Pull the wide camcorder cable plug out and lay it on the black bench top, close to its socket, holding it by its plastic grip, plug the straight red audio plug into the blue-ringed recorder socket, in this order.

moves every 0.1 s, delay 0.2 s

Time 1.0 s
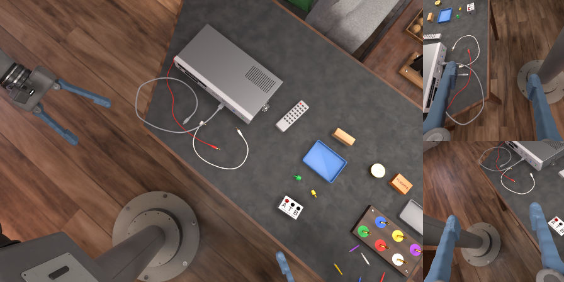C579 R523653207460566564589511545124e542673112 L423665293565566462430532436124e321671287

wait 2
L502500497499501499500
L504500493498502498500e501503499
L508500488495503496500e501505498
L511499483493504494500e501506497
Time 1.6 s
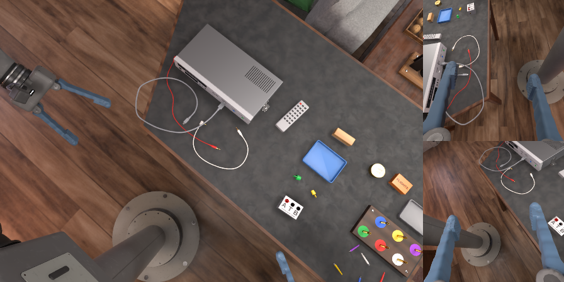C579 R523653207460566564589511545124e542673112 L423665293565565461430532436124e321672287

L514497478490505492500e502509495
L517495472488505490500e503511494
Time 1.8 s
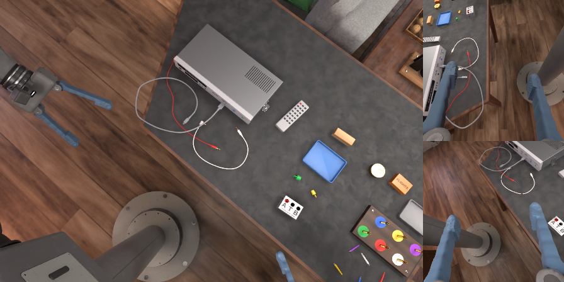C579 R523653207460566564589511545124e542673112 L425665291566563458429532437124e322673286

L520492468485505488500e504514493
L523487465482505486500e505516492
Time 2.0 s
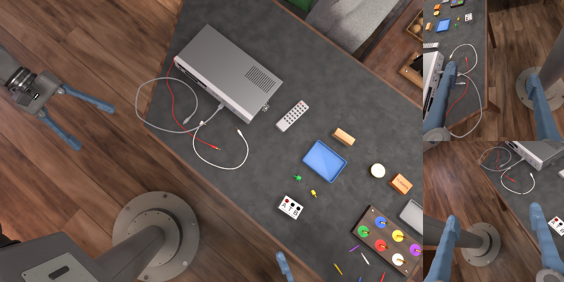C579 R523653207460566564589511545124e542673112 L426665288567559455429532437124e322673286

L526481465480505484500e507518491
L528475467477504482500e508520491
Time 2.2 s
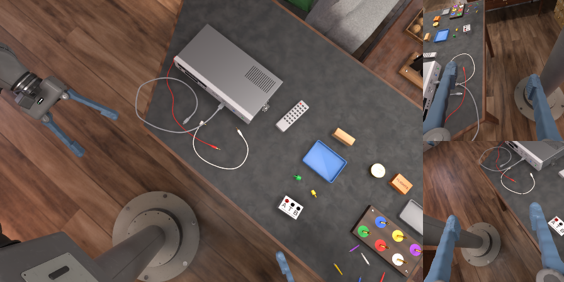C579 R523653207460566564589511545124e542673112 L430663282569549447429531437124e323676284

L531470472475501480500e510521490
L533465481473498479500e511522490
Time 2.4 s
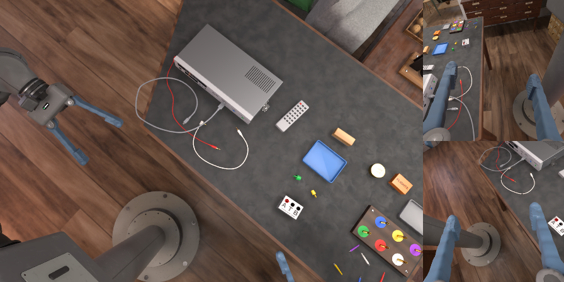C579 R523653207460566564589511545124e542673112 L435660276571537440430530435124e324679283

L536462492473495479500e513522491
L539461505473491479500e516521494
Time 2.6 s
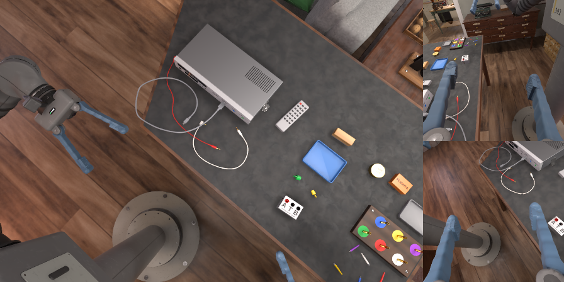C579 R523653207460566564589511545124e542673112 L440656271573521435432528432124e325682282

L542462518474488481500e518520496
L544465530474484482500e521519498
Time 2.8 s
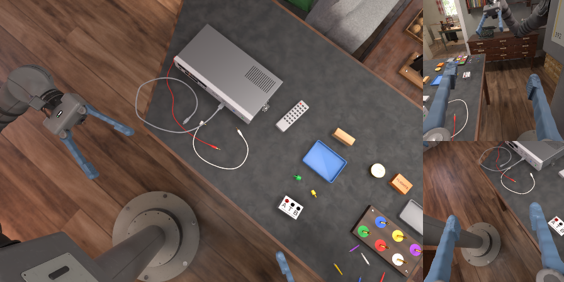C579 R523653207460566564589511545124e542673112 L445649270576502435437525426124e328685281

L546470541475481484500e523518500
L548477550476478487500e525516502
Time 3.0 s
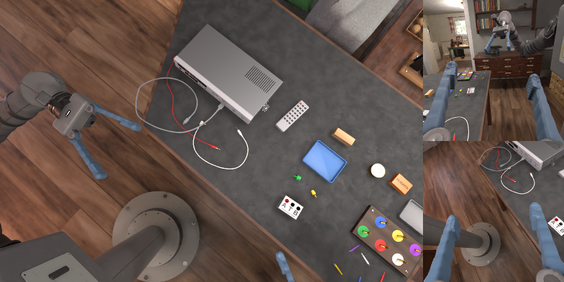C579 R523653207460566564589511545124e542673112 L452643273580485441444520419124e331688281

L549484556476476490500e527515504
L549493560476475494500e528513505
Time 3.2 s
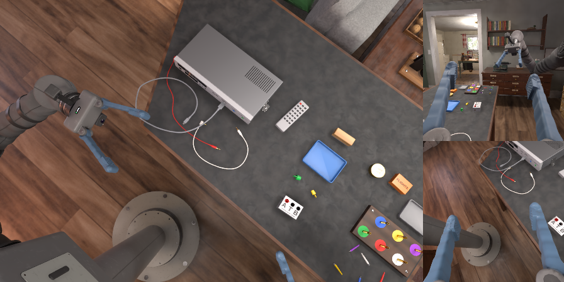C579 R523653207460566564589511545124e542673112 L460638279583471452454513412124e335691282

L549503562475475497500e529512506
L549514562475475501500e530510507
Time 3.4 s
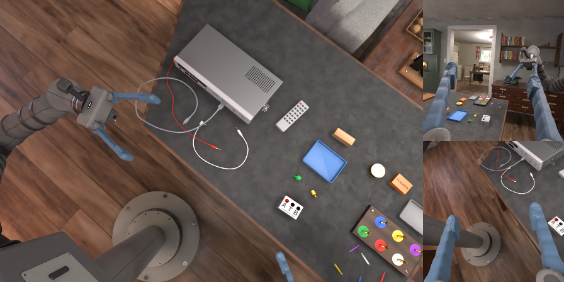C579 R523653207460566564589511545124e542673112 L465636286585463463463506407124e338692282

L549525559476475505500e531509508
L549536555477476509500e531507508
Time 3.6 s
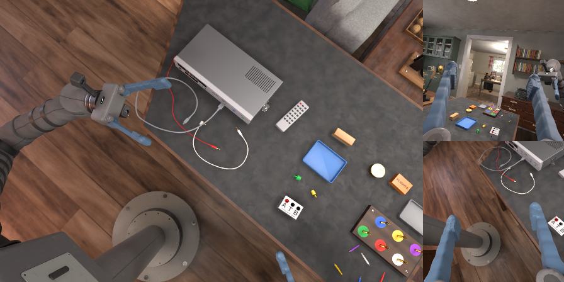C579 R523653207460566564589511545124e542673112 L475636298588456484478490403124e345695284

L547545548478477512500e532505509
L545555542479478515500e532503510
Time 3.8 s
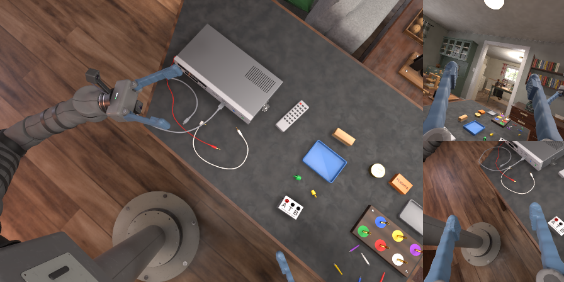C579 R523653207460566564589511545124e542673112 L483640307590457502491477403124e350696285

L542563533481479519500e532502509
L538568526483481521500
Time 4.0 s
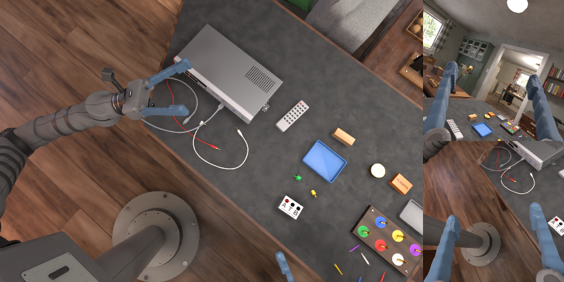C579 R523653207460566564589511545124e542673112 L491647315592464518504465406124e355697286

L533571518485482524500
L528573512488484525500
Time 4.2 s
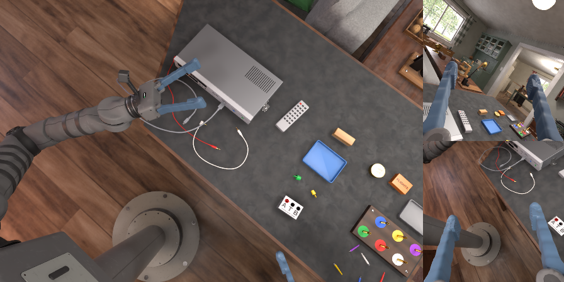C579 R523653207460566564589511545124e542673112 L498657320592475531518456412124e360698287

L522571505490486527500e530496510
L516569500492488527500e529494510
